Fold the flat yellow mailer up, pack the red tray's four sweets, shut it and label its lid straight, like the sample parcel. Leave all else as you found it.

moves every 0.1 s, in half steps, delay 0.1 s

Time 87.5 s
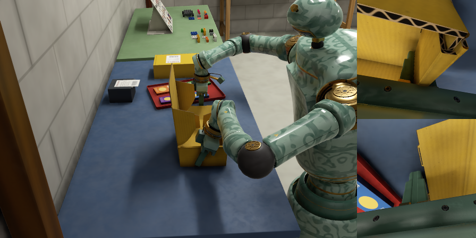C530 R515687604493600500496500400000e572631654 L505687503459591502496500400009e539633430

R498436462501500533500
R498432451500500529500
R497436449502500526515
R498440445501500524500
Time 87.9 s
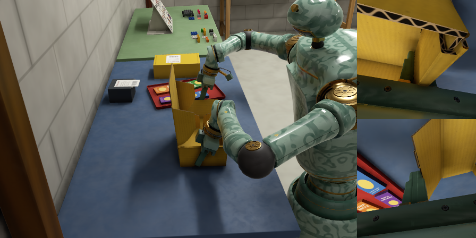C530 R515673596470595501496500400000e573627655 L505687503459591502495500400009e539633430

R498446443500500520529
R497454441499500513500
R497464439499500504519
R497476437
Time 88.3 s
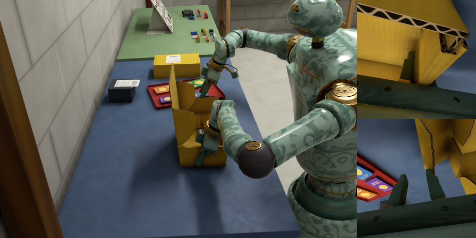C530 R515662584457590502496500400048e566623651 L505687503459591502495500400009e539633430

R497486437500498500519
R497496441
R497506447500500498519
R494512452
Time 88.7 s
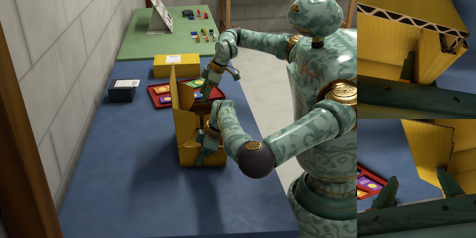C530 R514659571457590502496501400084e555619641 L505687503459591502495500400009e539633430

R491516457
R488526462
R486536464
R489544476
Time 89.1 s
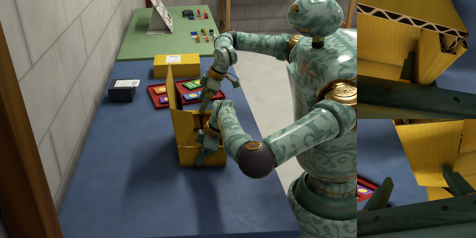C530 R513664561458591502496500400090e548620633 L505687503459591502496500400009e539633430

R489544488500500502488
R492538490
R491532488500500500475
R490532494
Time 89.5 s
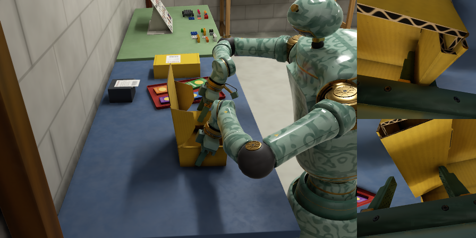C530 R511672558458591502496500400064e546626629 L505687503459591502496500400009e539633430

R490534502500500500489e504534499
R487534507
R484536510500500502494
R488536509
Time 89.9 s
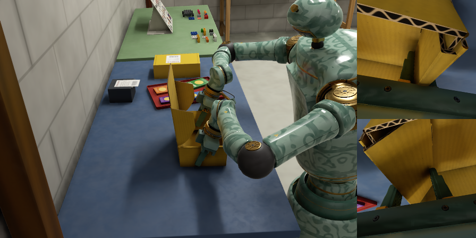C530 R508680558458591501496500400041e547632628 L505687503459591502496500400009e539633430

R491532508500500500493
R496522509
R499512513500502500474
R499508516
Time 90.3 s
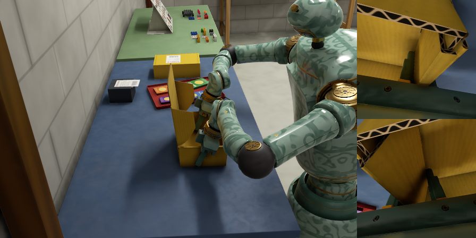C530 R507685560458591501497500400027e548636629 L505687503459591502496500400009e539633430

R499504515
R498504511502500500500
hold
hold
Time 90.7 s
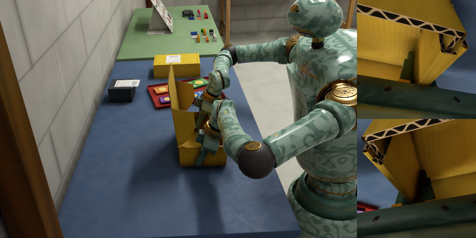C530 R507685561458591501496500400013e549637631 L505687503459591502496500400009e539633430

hold
R499500506500500500496
R499500504500500500510
R498504500
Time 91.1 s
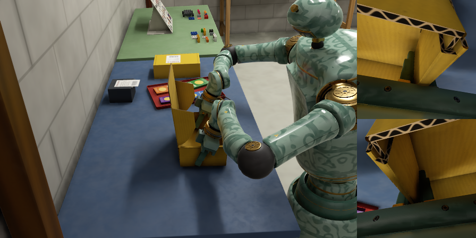C530 R507685562458591501497499400011e550637631 L505687503459591502496500400009e539633430

R498504498502502500497
R500502500
R499498504
hold
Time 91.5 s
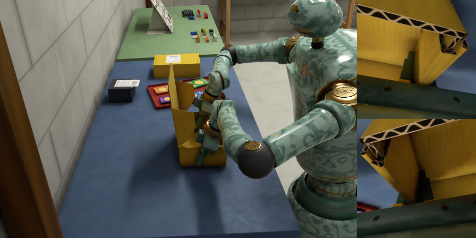C530 R507686562458591502496500400011e550637631 L505687503459591502496500400009e539633430

R498496502
hold
hold
hold
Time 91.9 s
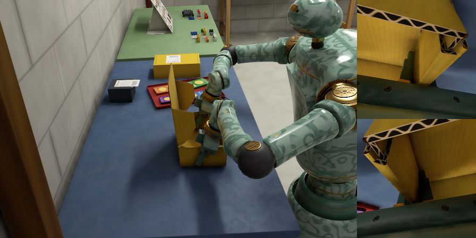C530 R507685562458591502496500400009e550637631 L505687503459591502496500400009e539633430

R498510500
R498522500
R498528500501500504500
R496534501501500506500
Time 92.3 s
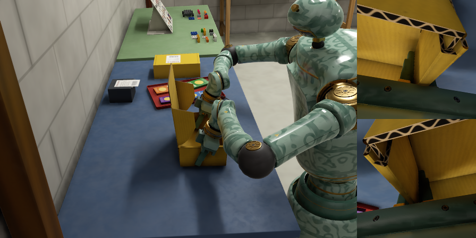C530 R507686562457590502496500400009e550637631 L505687503459591502496500400009e539633430

R496536501501500506500
R494536501499500506500
R494536501
hold
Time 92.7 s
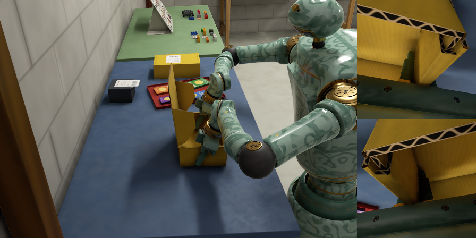C530 R507686562455589501496500400010e550638631 L505687503459591502496500400009e539633430

hold
R497524503500502500500 L500502498499500504524
R498518502501502494500 L502490500
R498514502 L506474499499502504500
